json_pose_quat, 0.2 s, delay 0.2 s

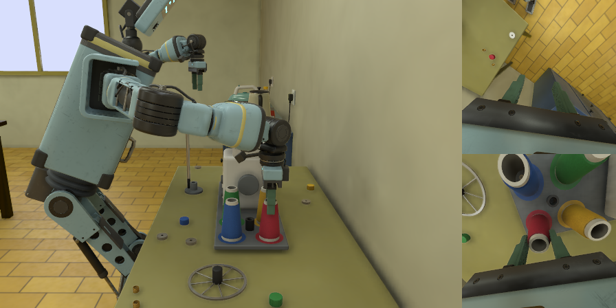R 444 -499 111, 0 0 -100, 28 96 0, 42. L 398 398 347, 0 0 -100, -21 98 0, 56. Base. Camera 106 -1376 517, 24 93 -27, 97 -25 0
{"right": {"position": [0.444, -0.499, 0.111], "rotation": [0.001, -0.143, -0.990, 0.001], "gripper": 0.042}, "left": {"position": [0.398, 0.398, 0.347], "rotation": [0.001, 0.106, -0.994, 0.002], "gripper": 0.056}, "base": [0.000, 0.000, 0.000]}

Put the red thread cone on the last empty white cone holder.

{"right": {"position": [0.444, -0.499, 0.116], "gripper": 0.053}, "left": {"position": [0.395, 0.381, 0.324], "rotation": [0.002, 0.098, -0.995, 0.002], "gripper": 0.046}}
